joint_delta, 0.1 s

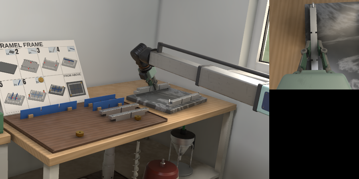R joints 7 92 250 276 -36 -84 -101, 1042 -252 58, 6 -60 -80, -99 -10 0, 20. Torso joints 578. Base. Camera -152 1133 521, 67 -70 -26, -70 -71 9

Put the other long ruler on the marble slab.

R500496500500500504502480
